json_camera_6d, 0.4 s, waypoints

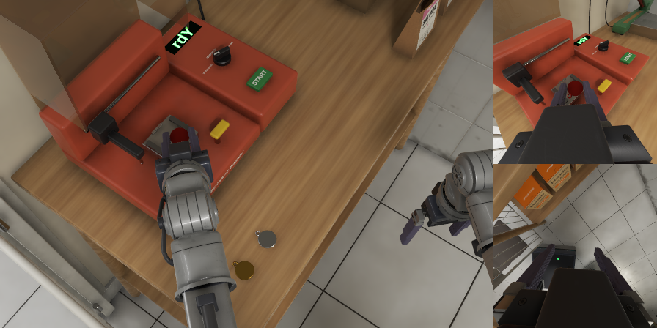R 325 124 931, 1 47 88, 99 -15 7, 80. L -115 -47 900, -17 -49 86, 98 -20 9, 32. Camera 1779, -1 -47 -88
{"right": {"position": [0.325, 0.124, 0.931], "rotation": [-0.168, -0.870, 0.463, 0.986, -0.155, 0.068], "gripper": 0.080}, "left": {"position": [-0.115, -0.047, 0.900], "rotation": [-0.128, -0.851, -0.510, 0.976, -0.198, 0.086], "gripper": 0.032}}

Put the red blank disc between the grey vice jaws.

{"right": {"position": [0.325, 0.124, 0.931], "rotation": [-0.168, -0.871, 0.462, 0.986, -0.155, 0.068], "gripper": 0.080}, "left": {"position": [-0.138, -0.053, 0.938], "rotation": [-0.176, -0.913, -0.367, 0.966, -0.231, 0.112], "gripper": 0.020}}
